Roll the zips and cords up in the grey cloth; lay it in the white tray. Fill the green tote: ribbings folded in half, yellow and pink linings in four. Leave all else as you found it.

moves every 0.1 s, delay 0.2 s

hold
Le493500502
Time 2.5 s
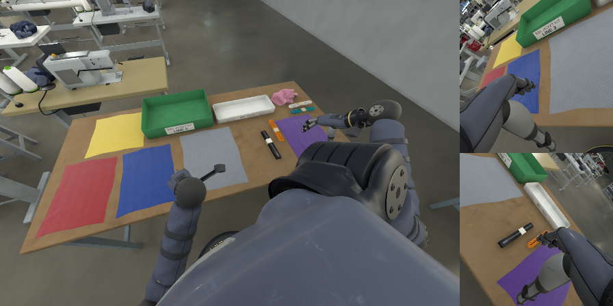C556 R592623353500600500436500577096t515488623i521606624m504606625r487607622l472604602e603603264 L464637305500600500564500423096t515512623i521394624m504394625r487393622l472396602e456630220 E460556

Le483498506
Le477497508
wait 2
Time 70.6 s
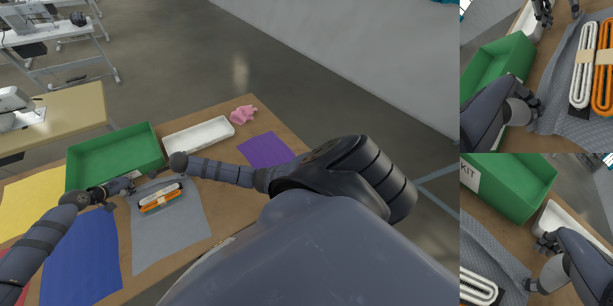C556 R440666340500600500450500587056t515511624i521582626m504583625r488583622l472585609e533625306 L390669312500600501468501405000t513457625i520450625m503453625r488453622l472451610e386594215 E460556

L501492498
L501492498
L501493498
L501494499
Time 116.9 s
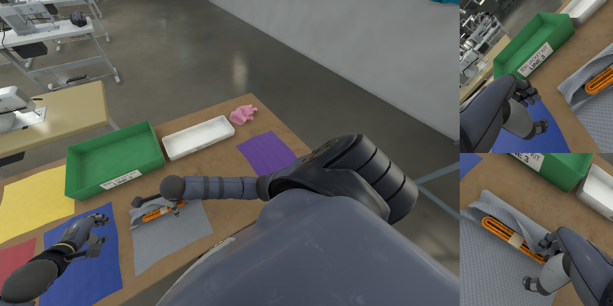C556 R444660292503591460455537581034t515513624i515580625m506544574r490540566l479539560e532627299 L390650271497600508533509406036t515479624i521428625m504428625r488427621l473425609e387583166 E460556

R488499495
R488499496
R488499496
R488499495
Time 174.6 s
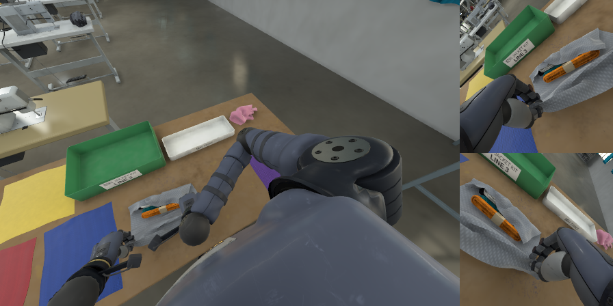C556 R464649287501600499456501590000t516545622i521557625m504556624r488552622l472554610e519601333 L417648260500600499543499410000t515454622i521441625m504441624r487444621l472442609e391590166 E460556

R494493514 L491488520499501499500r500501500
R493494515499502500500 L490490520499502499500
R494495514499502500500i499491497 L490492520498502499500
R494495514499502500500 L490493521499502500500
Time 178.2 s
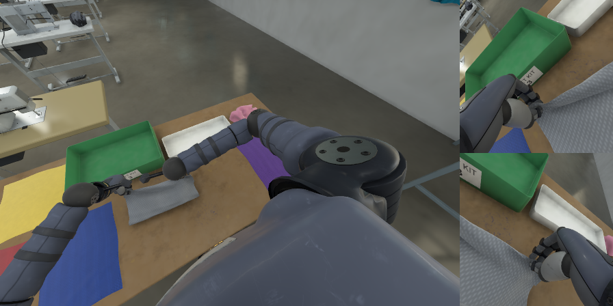C556 R447659327504599490467510594000t516545622i521557625m504555624r488552622l472554610e527592342 L395657308503599490533490406000t515454622i520441625m504442624r487446621l472443609e391602210 E460556

R499508503 L500509503
R499505502 L499506502
R500503501 L499503501
hold
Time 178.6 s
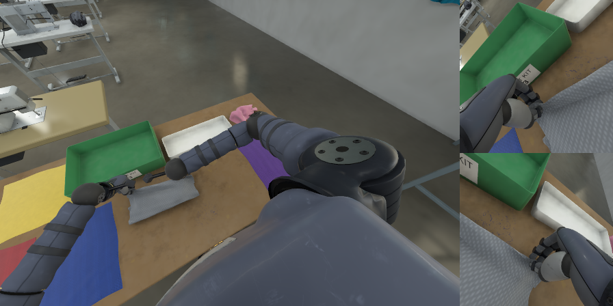C556 R447662329503599490467510594000t516545622i521557625m504555624r488552622l472554610e526593341 L394662310503599490533490406000t515454622i520441625m504442624r487446621l472443609e392603211 E460556

hold
hold
hold
hold
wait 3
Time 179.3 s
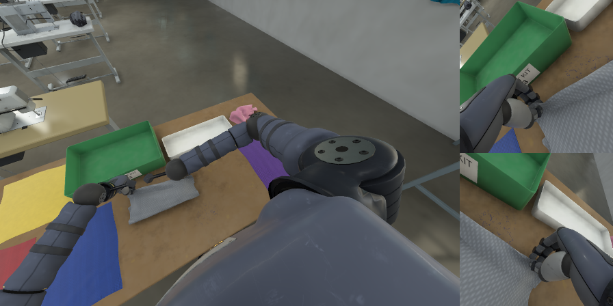C556 R447663329503599490467510594000t516545622i521557625m504555624r488552622l472554610e527593341 L394662310503599490534490406000t515454622i520441625m504442624r487446621l472443609e392603211 E460556

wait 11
R499501501499500500500 L500502501499500500500
R498503503498500499500 L499504502498500499500
R498505504497500499500 L499505504497500499500
R498506505497500499500 L499507505497500499500
R499507505497500499500 L499509504497500499500
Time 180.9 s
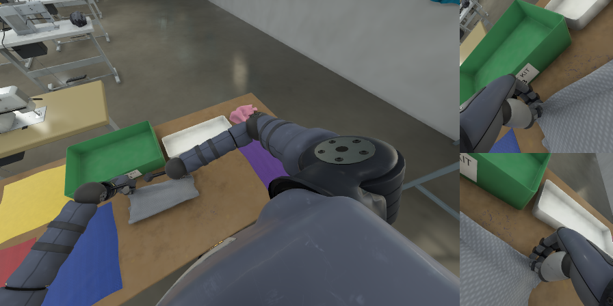C556 R446664330504599488467513593000t516545622i521557625m504555624r488552622l472554610e526594341 L394663310504599488533487407000t515454622i520441625m504442624r487446621l472443609e393603214 E460556

R498507503497500499500e497498500 L499509502497500499500
R499507502 L499507501
R499505502 L499505501t502492497
Rt500503498i500496498m500501500r500503500l499503500 Lt501498499i500505498m500499500r500497500l500497500
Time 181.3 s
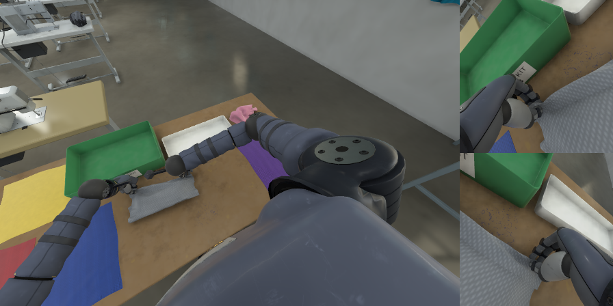C556 R446667331506599484467517593000t516545622i521557625m504555624r488552622l472554610e525593340 L393667311506599484533483407000t515454622i520441625m504442624r487446621l472443609e394604217 E460556

Rt500491501i500504499m500508500r500510500l501506500 Lt500510502i500497500m500494501r500491500l499491500
Rt499482502i500509500m500512501r500516500l499513500 Lt500519502i500492500m500491501r500489500l499490500
Rt499481503i500511501m500511501r500512500l500511500 Lt500520502i500490500l500490500
Rt499488502i500507501r500507500l501507500 Lt500513501i500493500r500494500
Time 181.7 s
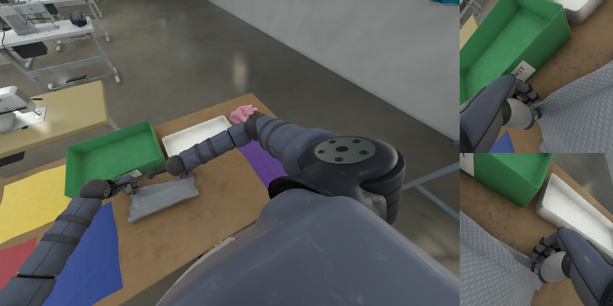C556 R446668331506599484467517593008t516538623i521560624m504561624r488561622l473560610e525594340 L393668312505599484533483407008t515461623i521439625m504437625r487438621l472436610e394604217 E460556

Rl501505500 Lt500505501
hold
hold
hold
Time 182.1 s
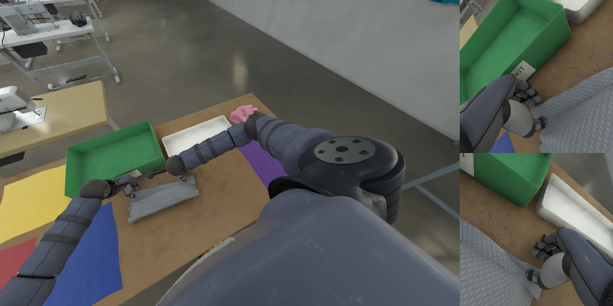C556 R446668331506599484467517593026t515526625i521567625m504568625r488568622l473570610e526594340 L393668312505599484533483407027t515474624i521432625m504433625r487433621l472431609e394604217 E460556

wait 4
R500497501 L500496501t500501500m500499501r500499500l500499500
R499493503t500498500i500502500m500501500r500502500l500502500 L499490503t500502500i500498501m500498501r500497500l500497500
R498489504 L497483503m500498500
R498485503t500497500i500503500m500503500r500503500l500503500 L497478500t500503500i500497501m500497500r500497500l500497500e491490499
R498480501t500495500i500505500m500505500r500505500l500505500 L494473494503500501500i500498500
